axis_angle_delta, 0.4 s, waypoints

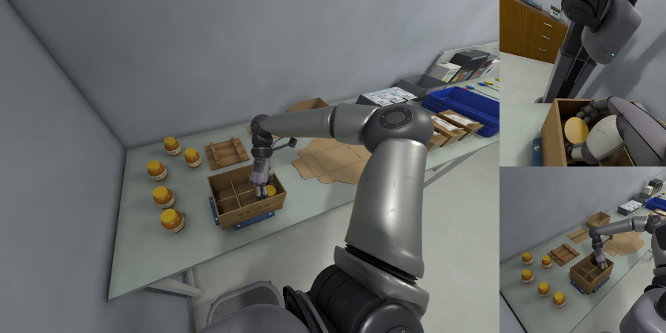R 377 -172 898, -20 -25 -95, -74 67 -2, 41, tips 12 11 105, 20 64 105, 4 64 105, -8 36 47. Base. Camera 124 -26 1354, 62 -20 -76, -31 -95 0

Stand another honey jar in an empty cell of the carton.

position: 0.0 0.0 1.2; gripper: 4.3; thumb: 0.0 0.1 0.0; index: 0.0 0.2 0.0; middle: 0.1 0.2 0.0; ring: 0.0 -0.2 0.7
